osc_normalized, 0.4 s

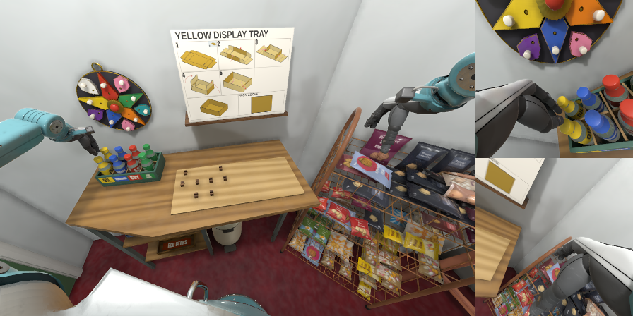R 564 -254 339, 0 0 -100, 100 0 0, 96, tips 15 -12 123, 21 106 124, 4 106 125. L 432 706 166, 0 1 -100, -71 -70 -1, 3, tips 15 -38 124, 21 -56 126, 4 -56 126. Base. Camera 122 22 595, 69 19 -70, 26 -96 0

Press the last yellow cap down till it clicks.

[0.000, 0.000, 0.000, 0.000, 0.000, 0.000, -1.00, 0.000, 0.000, 0.000, 0.000, 0.000, 0.000, 0.000, 0.000, 0.000, -0.059, -0.042, -0.128, 0.000, 0.000, 0.000, 0.92, 0.000, 0.000, 0.000, 0.000, 0.000, 0.000, 0.000, 0.000, 0.000, 0.000, 0.000, 0.000]
